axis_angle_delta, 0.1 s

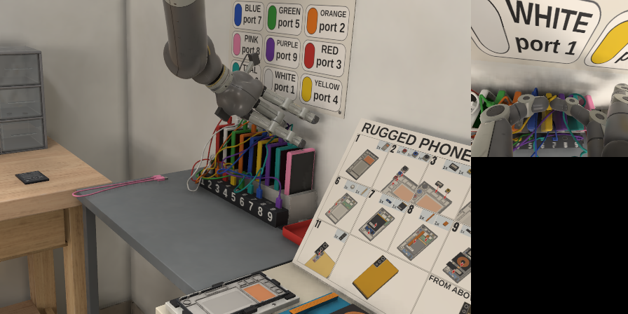R 790 -219 191, 71 -35 -61, -37 -92 10, 1, tips 0 -14 157, 30 119 162, 0 10 159, -30 122 160. Base. Camera -263 -810 473, 80 53 -29, 56 -83 4

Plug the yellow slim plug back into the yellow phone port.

position: 0.0 -0.1 -0.6; rotation: 0.47 0.84 -0.28 0.4; gripper: 0.1; thumb: 0.0 -0.1 0.1; index: 0.0 0.4 -0.3; middle: 0.0 0.0 0.0; ring: 0.0 0.1 -0.1
base: 0.0 0.0 0.0
